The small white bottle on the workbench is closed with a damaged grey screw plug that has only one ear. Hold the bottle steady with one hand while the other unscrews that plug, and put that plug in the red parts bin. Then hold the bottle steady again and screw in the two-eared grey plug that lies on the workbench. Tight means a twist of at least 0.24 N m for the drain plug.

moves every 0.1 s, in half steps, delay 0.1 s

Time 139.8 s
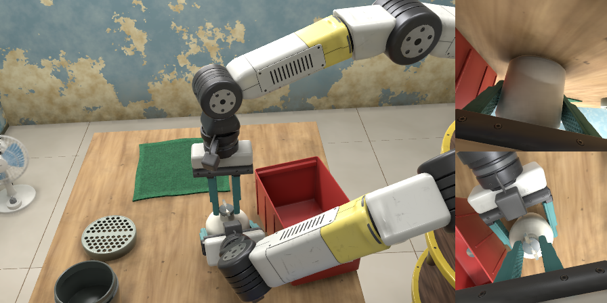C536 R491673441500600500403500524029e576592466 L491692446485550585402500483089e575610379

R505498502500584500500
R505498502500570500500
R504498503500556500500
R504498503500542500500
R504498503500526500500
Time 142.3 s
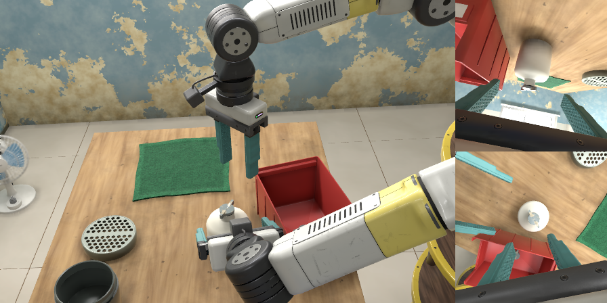C536 R499648443500600500430500571058e585573465 L495666420485550585402500483110e585594369

L503494501
hold
hold
hold
hold
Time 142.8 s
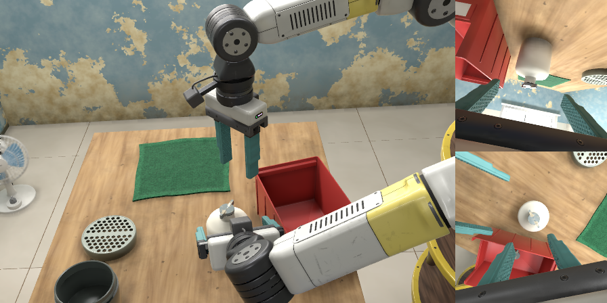C536 R499648443500600501430500571058e585573465 L495665420485550585402500483110e585594369

hold
hold
hold
hold
hold
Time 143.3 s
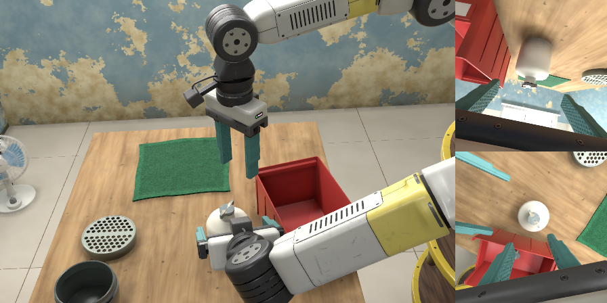C536 R499648443500600501430500571058e585573465 L495665420485550585402500483110e585594369

done
